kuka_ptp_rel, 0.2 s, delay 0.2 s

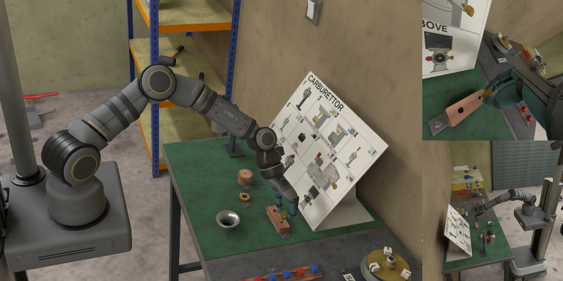R joints -30 58 -42 81 -1 38 75, 592 -75 60, 0 0 -100, 40 -92 0, 11, tips 13 28 104, 19 52 105, 5 51 105. Torso joints 577. Base. Camera 89 -865 903, 27 78 -56, 95 -29 6

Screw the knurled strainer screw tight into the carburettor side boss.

PTP_REL {A1 4.20, A2 -4.57, A3 5.00, A4 -0.14, A5 4.56, A6 3.60, A7 -4.18}
GRIP(0.0)
